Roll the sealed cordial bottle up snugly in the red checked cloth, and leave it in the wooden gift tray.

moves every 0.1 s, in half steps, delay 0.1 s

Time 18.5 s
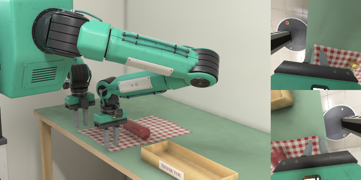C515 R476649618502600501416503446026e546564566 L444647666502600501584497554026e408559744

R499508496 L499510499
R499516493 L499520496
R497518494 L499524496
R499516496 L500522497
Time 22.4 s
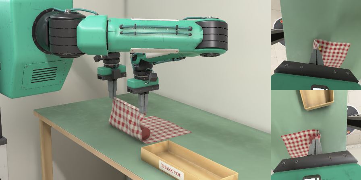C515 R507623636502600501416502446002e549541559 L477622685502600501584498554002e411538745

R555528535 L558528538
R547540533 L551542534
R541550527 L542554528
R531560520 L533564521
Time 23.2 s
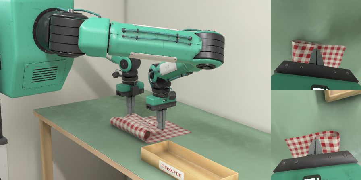C515 R523642646502600501416502446002e548551565 L493642696502600501584498554002e419551740

R476534484 L475536483
R476520484 L475522486
R480510489 L480510489
R487504493 L487504493
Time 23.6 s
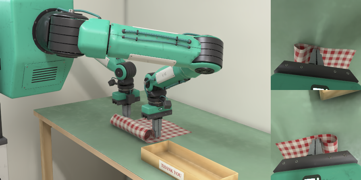C515 R519650643502600501416503446002e548554565 L489650693502600501584497554002e419554740

hold
hold
hold
hold
R501496499500500500513 L499496501500500500513
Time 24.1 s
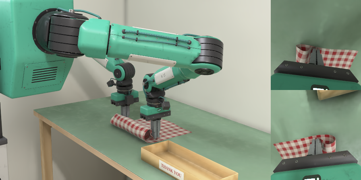C515 R518650643502600501416503446002e548555565 L488651693502600501584498554002e418555740

R503494497 L499494504
R506494497 L500494506
R506492497 L500492506
R507488496 L500488508
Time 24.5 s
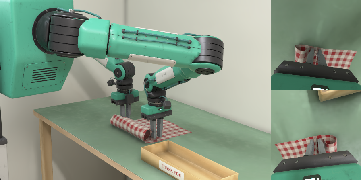C515 R519650643502600501416502446015e548554564 L488650694502600501584498554015e418555740

R508482494 L497480511
R511470492 L496464516
R516454487500500500540 L494450517501502499540
R525444486500500500540 L492442508510508499540e496458507
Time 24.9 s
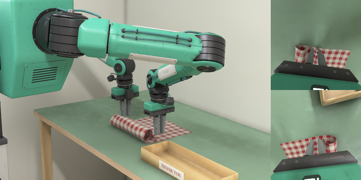C515 R522645641502600501416502446019e548552562 L488644697502600501584497554015e416552742

R540444483500500500540 L492440494518516496540e514450497
R558454484501500499540 L494446475528526494529e528456489
R574464486503500497525 L496458462535532493500e549460476
R585472486 L497468455541536493500e564466465
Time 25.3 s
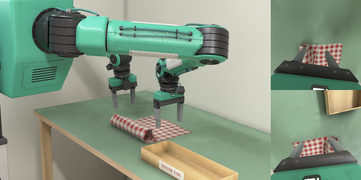C515 R532634638503600502416504446095e549545554 L487633694507598516591487539069e417542742

R588478486503500497500 L500472452544538493500e572470453
R583478487e499490479 L503476452542540491500
R572482487500500497500e500488486 L503480452542540491500
R552482493501500496500 L507480453544538490500
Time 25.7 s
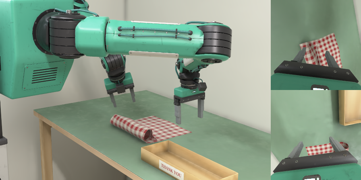C515 R551630635504600503416505446095e549543547 L488627684522588542596474505069e432535733

R531492494 L507490453545538491500
R516492499 L511488455544538490500
L513494456542538491500
R497498500 L514498455542540491500
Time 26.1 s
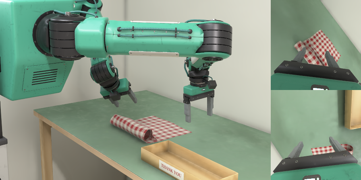C515 R558628634506600504416507446095e549541545 L490625674543569559590471468069e448532717

L517502455542540491500
L520506455544540490500e544536431
L523510455544538490500
Re499500504 L521516459541536490500e516572467
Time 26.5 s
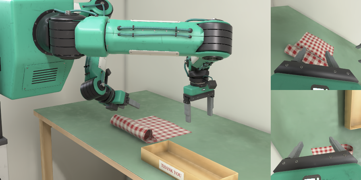C515 R558628634506600504416507446095e549540545 L495625664565545561574482435069e460535699

L524520462537534492500e501582490
L520526475528526494500e499564493
L518526484521520496500e499544493
L511522494511510497500e493538504
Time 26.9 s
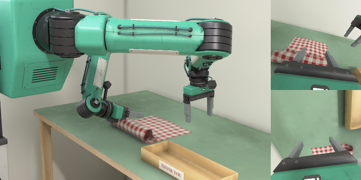C515 R558628634506600504416507446095e549540546 L500630657580527554556497418069e462549693

L506516500504504499500e492528508
L501508501
hold
hold
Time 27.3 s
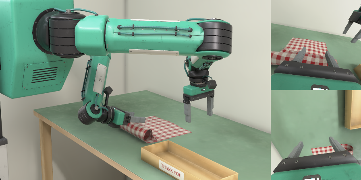C515 R558628634506600504416507446095e549540545 L502634657582524552554500416069e461555694

hold
hold
L496498501
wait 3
L497500500
L494506500
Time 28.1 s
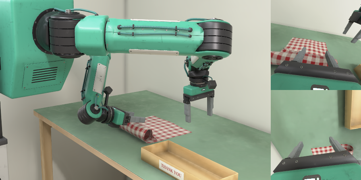C515 R558628634506600504416507446095e549540546 L502634657582524552554500416069e461555694

L492512497
L492514497
L493510499500502500500
L496506499
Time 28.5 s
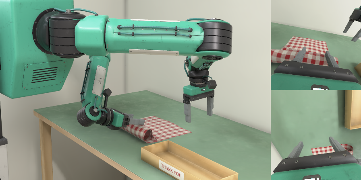C515 R558628634506600504416507446095e549540546 L501636656582524552554500416069e461557693

L497504500
L497504500
hold
hold
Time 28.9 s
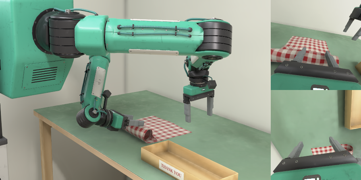C515 R557628634506600504416507446095e549540546 L501637656582524552553500415069e461558693

hold
L507504507e494504511
L520504514e487508524
L537508525e476518541
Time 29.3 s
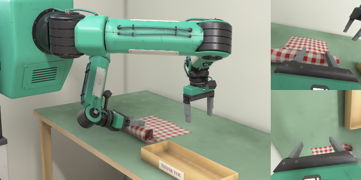C515 R557628634506600504416507446095e549540546 L502637657582523552553501415069e461558693

L551510534e469526548
L561510541e465530550
L564512541e462534547
L561512541e462538541
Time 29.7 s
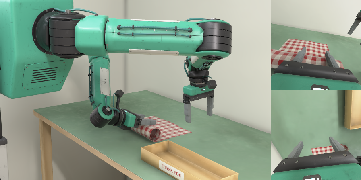C515 R557628634506600504416507446095e549540546 L512638663582524552553500415069e455563702

L552512535e465542533
L535508524e473534521
L517502514e480522514
L497488503e482516516
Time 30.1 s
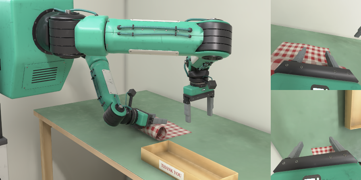C515 R558628634506600504416507446095e549540545 L524640671582525552553501415069e448570709

L480472492e486508514
L453466473e493498510
L434472459e499500501
L436484462
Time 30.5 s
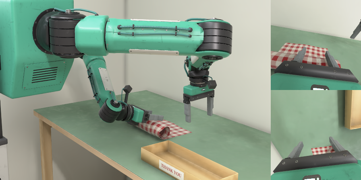C515 R558628634506600504416507446095e549540545 L518635667582525551553500415069e446571712

L453494473
L475498486
hold
hold
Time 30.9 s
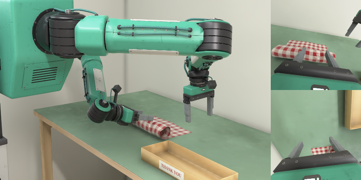C515 R558628634506600504416507446095e549540545 L510634662582525551553500415069e445573711

hold
hold
L504504504
L511512508
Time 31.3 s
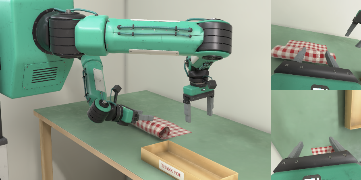C515 R558628634506600504416507446095e549540545 L510634662582525551553500415069e445573711

L520516514
L528516520
L538510527
L547504533
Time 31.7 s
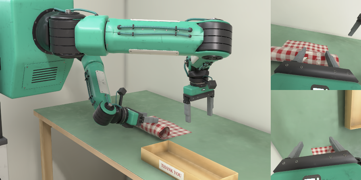C515 R557628634506600504416507446095e549540545 L516637665582524552553500415069e445574711

L558506538e504488501
L564508541e507486499
L564508541e507490496
L561508541e506496494
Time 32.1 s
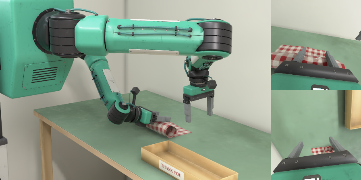C515 R558628634506600504416507446095e549540545 L529638674582524552553500415069e446571711

L554508537e507498493
L547508533
L533504521
L514500511
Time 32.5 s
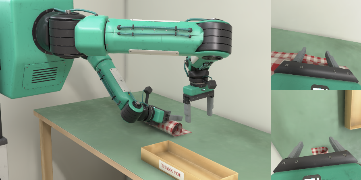C515 R557628634506600504416507446095e549540545 L541640681582524552553500415069e448570710

L496484499
L479470487
L452468472
L432474460e494492511
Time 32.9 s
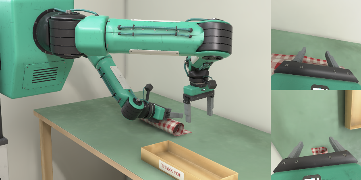C515 R558628634506600504416507446095e549540545 L539636680582525551553500415069e447569711

L436484462e497500503
L453494473e499504499
L475500486
hold
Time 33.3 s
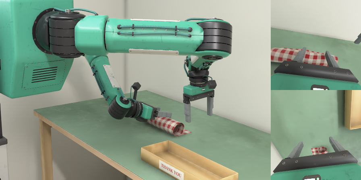C515 R557628634506600504416507446095e549540545 L528634673582525551553500415069e446568713

hold
hold
L496506499
L496514499
L503516503
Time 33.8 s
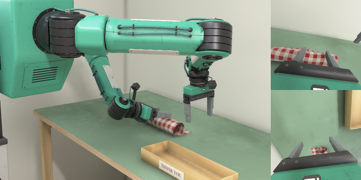C515 R558628634506600504416507446095e549540545 L528634673582525551553500415069e446568712

L513514510
L530506521
L547500533
L559502540497500500500
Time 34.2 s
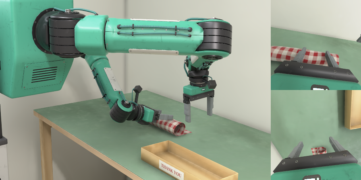C515 R557628634506600504416507446095e549540545 L531637675582524552553501415069e447570711

L564504541
L559504540e513500484
L558504538e516498482
L558504538e514502480
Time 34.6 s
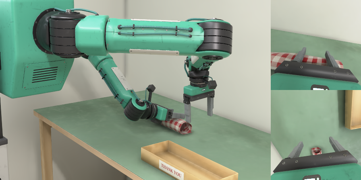C515 R558628634506600504416507446095e549540545 L545638684582524552553500415069e448569709

L552506535e513508479
L541504527
L525500520
L511492511
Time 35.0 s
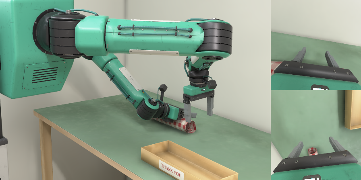C515 R558628634506600504416507446095e549540545 L557640691582524552553500415069e451570706

R494498503 L499482501
R493500516 L476470487
R489502534 L450466476
R482504561499500501500 L425468484
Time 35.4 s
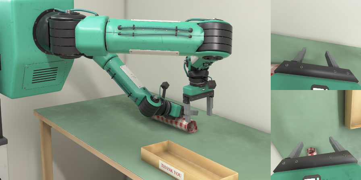C515 R557629635506600504416507446095e549541547 L557637691582524551553500415069e450568707

R473506586497502503500 L407474503e469474551
R469508605497502503500 L394480527e456474561
R466510613497500503500 L391480544501500499500e445472569
R465512615 L390482551e429484574
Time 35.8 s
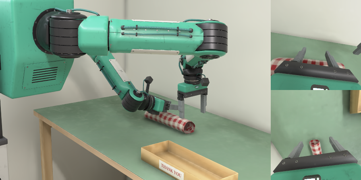C515 R553630652504600502415504447095e549543565 L538631691582524551553499415069e443562719

R465510615500500503500 L391480552e411502575
R469506607500500503500 L391482552e405502569
R472508593500500503500 L394484550e397510564
R479506569 L414486538e411508550
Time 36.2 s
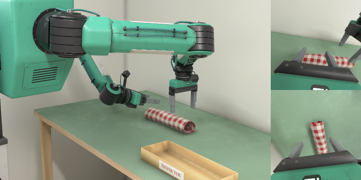C515 R546633677501600500415501447095e544547589 L515628702582524551553500415069e425560735

R486502542500500500500 L439490527e439504530
R496498518 L472492511e473498513
R500500503
L499498499
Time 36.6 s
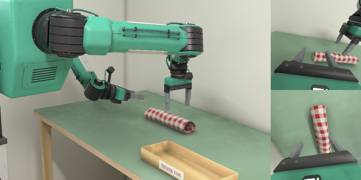C515 R543634688500600499415500447095e539550600 L502625708582524551553500415069e412560742

hold
hold
hold
R503496483 L511500489
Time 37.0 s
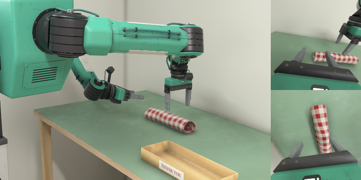C515 R543635688500600500415500447095e539550600 L502625708582524551553500415069e411560743

R508494463 L527502476
R517492435501500499500 L549504456500498500500
R524490411503500497500 L566506439e574524452
R528486393503500497500 L582506426500498500500e583528439
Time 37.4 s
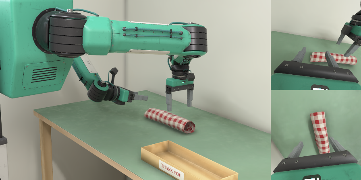C515 R545634681501600500415501447095e542548593 L507626704582524552553500415069e417563739

R530486383503500497500 L589506422500498500500e585530429
R528486381501500496500 L588510424500498500500e581528425
R528486384 L582512432500498500500
R527486394501500499500 L569516448
